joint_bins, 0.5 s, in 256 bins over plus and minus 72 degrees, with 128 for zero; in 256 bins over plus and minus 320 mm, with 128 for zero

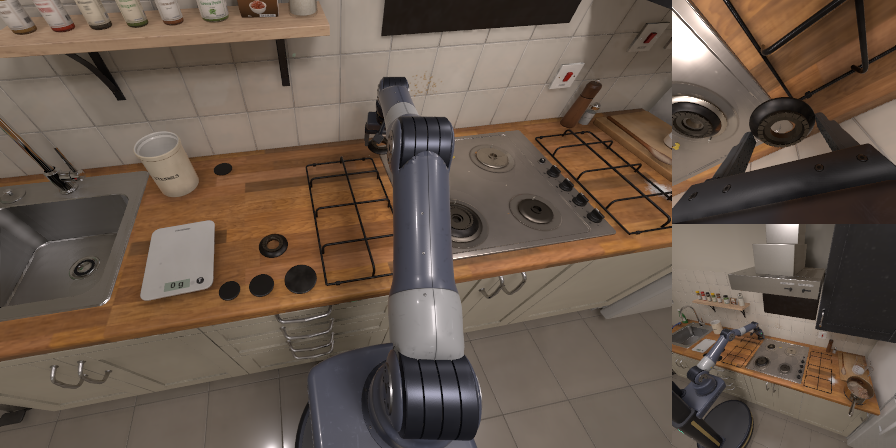R joints 11 68 30 -1 62 4, 779 -146 86, 33 -8 -94, 25 97 1, 87. Torso joints 566. Base. Head -10 52. Camera 16 140 675, 61 -11 -79, -17 -99 0

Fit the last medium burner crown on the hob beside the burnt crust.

134 133 118 124 134 138 176 128 128 128 128 128 128
